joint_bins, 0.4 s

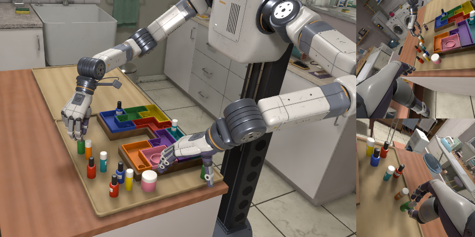R joints 46 12 -53 65 -132 54 170, 639 -1 79, 0 0 -100, 68 73 0, 24, tips 15 27 125, 24 66 126, 6 66 126, -10 40 66, -22 39 60. L joints 38 81 -51 94 113 -53 -57, 479 419 198, 0 0 -100, -57 82 0, 96, tips 15 12 123, 21 -106 124, 4 -106 125, -13 -107 122, -28 -104 102. Torso joints 870. Base. Camera 854 953 715, -45 -74 -49, -88 46 12

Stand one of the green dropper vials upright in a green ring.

128 128 128 128 128 127 128 46 128 133 128 128 123 128 128 124 128 128 128 128 128 128 128 128 128 128 128 128 128 128 255 128 128 128 128 128 128 128 128 128 128 128 128 128 128 128 128 128 128 128
